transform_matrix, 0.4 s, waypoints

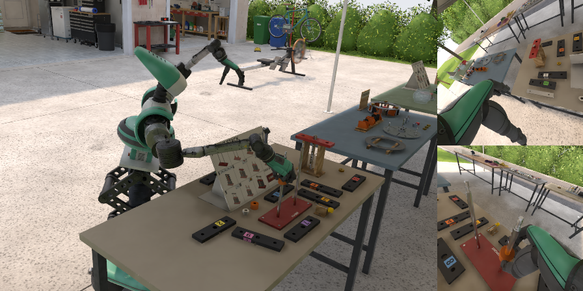R 587 -496 197, 16 37 -91, 92 -39 0, 28, tips 15 25 124, 24 68 125, 7 68 125, -10 43 56, -22 42 51. L 458 232 417, 0 0 -100, -100 0 0, 96, tips 15 12 123, 21 -106 124, 4 -106 125, -13 -107 122, -28 -104 102. Base. Camera 144 -1925 907, 11 92 -37, 99 -10 5
right matrix: 0.357 0.920 0.164 0.587 0.840 -0.393 0.373 -0.496 0.407 0.004 -0.913 0.197; gripper: 0.028; thumb: 0.015 0.025 0.124; index: 0.024 0.068 0.125; middle: 0.007 0.068 0.125; ring: -0.010 0.043 0.056; little: -0.022 0.042 0.051
left matrix: 0.001 -1.000 0.000 0.458 -1.000 -0.001 -0.002 0.232 0.002 0.000 -1.000 0.417; gripper: 0.096; thumb: 0.015 0.012 0.123; index: 0.021 -0.106 0.124; middle: 0.004 -0.106 0.125; ring: -0.013 -0.107 0.122; little: -0.028 -0.104 0.102
base: 0.000 0.000 0.000

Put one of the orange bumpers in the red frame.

right matrix: 0.357 0.919 0.165 0.587 0.840 -0.393 0.374 -0.497 0.409 0.005 -0.912 0.090; gripper: 0.013; thumb: 0.016 0.036 0.122; index: 0.023 0.063 0.124; middle: 0.006 0.063 0.123
left matrix: 0.001 -1.000 0.001 0.458 -1.000 -0.001 -0.002 0.232 0.002 -0.001 -1.000 0.417
